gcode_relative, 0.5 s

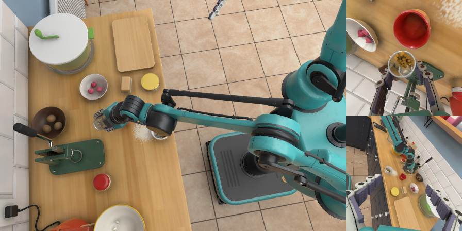R 409 -455 363, 61 67 -43, 79 -47 40, 116. L 795 -223 82, 57 -15 -81, -45 76 -46, 49. Camera 568 79 1015, -5 -29 -96, -98 17 0

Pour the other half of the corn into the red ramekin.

T1 G91 G1 X-0.5 Y0.0 Z0.0
T2 G91 G1 X-0.4 Y-0.1 Z0.1 A0.1 B-0.4 C-0.3 S40.2
